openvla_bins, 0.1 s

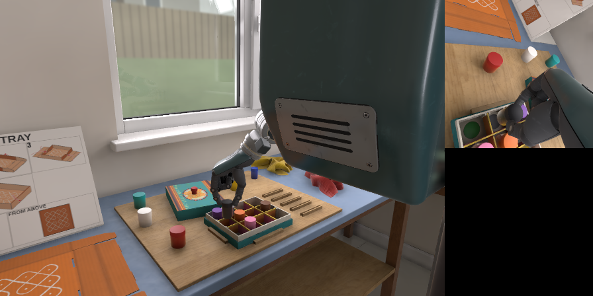R 12 135 733, 0 97 25, -99 -4 15, 13, tips 15 27 124, 15 66 125, 7 45 63, -10 42 56, -22 42 51. Base. Camera 422, -1 -97 -26

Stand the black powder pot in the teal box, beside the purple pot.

128 134 130 128 128 128 0 128 128 128 128 128 128 128 128 128 128 128 128 128 128 128 128 128 128
